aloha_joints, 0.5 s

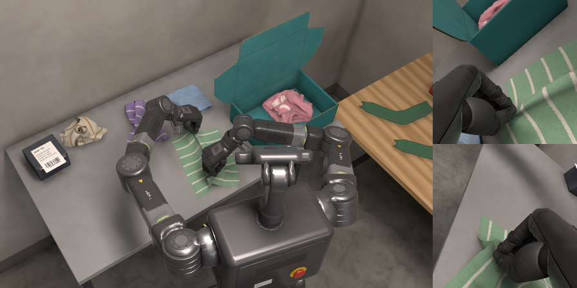R joints 67 31 -73 102 84 -64 -27, 409 -6 54, 0 -2 -100, -2 100 -2, 0, tips 14 42 123, 21 46 124, 3 48 125, -13 47 122, -28 49 109. L joints 81 12 -86 45 118 -57 -61, 610 2 54, 2 -11 -99, -16 98 -11, 0, tips 13 -44 123, 22 -48 125, 4 -49 126, -12 -47 122, -28 -49 109. Torso joints 286. Base. Camera -519 369 1560, 56 -23 -80, -34 -94 3
[1.406, 0.218, -1.498, 0.789, 2.057, -0.991, -1.073, 0.00, 0.013, -0.044, 0.123, 0.022, -0.048, 0.125, 0.004, -0.049, 0.126, -0.012, -0.047, 0.122, -0.028, -0.049, 0.109, 1.161, 0.541, -1.278, 1.786, 1.465, -1.123, -0.468, 0.00, 0.014, 0.042, 0.123, 0.021, 0.046, 0.124, 0.003, 0.048, 0.125, -0.013, 0.047, 0.122, -0.028, 0.049, 0.109, 0.286, 0.000, 0.000, 0.000]

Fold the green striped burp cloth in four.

[1.421, 0.218, -1.537, 0.785, 2.101, -0.980, -1.086, 0.00, 0.022, -0.084, 0.096, 0.018, -0.023, 0.110, 0.005, -0.034, 0.118, -0.012, -0.046, 0.122, -0.028, -0.049, 0.109, 1.160, 0.538, -1.278, 1.781, 1.471, -1.126, -0.479, 0.00, 0.022, 0.081, 0.098, 0.018, 0.023, 0.111, 0.006, 0.033, 0.118, -0.013, 0.047, 0.122, -0.028, 0.049, 0.109, 0.287, 0.000, 0.000, 0.000]
